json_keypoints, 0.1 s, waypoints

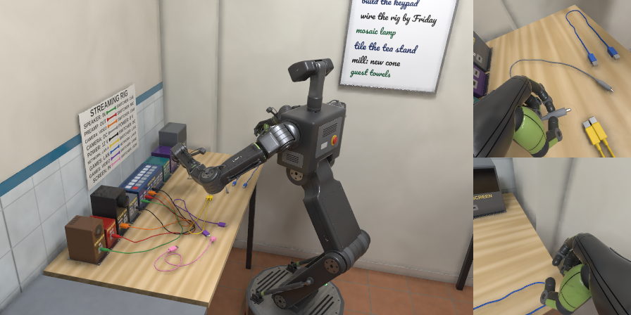R 469 -208 957, 13 46 -88, 95 -31 -2, 11, tips 17 29 106, 17 65 108, 6 44 74, -10 41 66, -21 39 59. L 449 266 870, -31 -10 -95, -53 85 9, 1, tips 18 -34 106, 20 -55 108, 7 -45 62, -10 -43 55, -22 -42 51. Base. Camera -831 1526 1826, 58 -70 -42, -76 -65 4
{"right": {"points": [453.4, -262.4, 1063.0, 454.8, -202.9, 957.7, 484.0, -212.5, 957.1], "thumb": [17.0, 28.7, 106.0], "index": [17.4, 65.4, 107.6], "middle": [6.1, 43.6, 73.8], "ring": [-9.8, 40.5, 66.4], "little": [-21.0, 39.4, 59.4]}, "left": {"points": [486.1, 277.4, 983.3, 443.4, 274.7, 870.7, 454.3, 257.2, 868.9], "thumb": [17.7, -34.3, 106.3], "index": [20.0, -55.0, 108.0], "middle": [6.7, -45.0, 62.4], "ring": [-9.8, -42.7, 55.2], "little": [-22.1, -41.9, 50.5]}, "base": [0.0, 0.0, 0.000]}

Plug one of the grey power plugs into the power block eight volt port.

{"right": {"points": [454.0, -263.6, 1062.8, 454.5, -203.7, 957.6, 484.3, -213.1, 957.0], "thumb": [17.0, 28.6, 106.0], "index": [17.2, 65.7, 107.5], "middle": [5.8, 43.8, 73.0], "ring": [-9.8, 40.5, 66.5], "little": [-21.6, 39.5, 59.8]}, "left": {"points": [482.2, 299.2, 985.2, 439.3, 290.7, 873.0, 452.4, 275.7, 870.9], "thumb": [19.0, -41.8, 102.3], "index": [20.1, -46.8, 103.4], "middle": [6.8, -44.8, 62.5], "ring": [-9.9, -42.9, 55.0], "little": [-21.6, -41.7, 50.9]}, "base": [-0.2, -0.4, -0.001]}
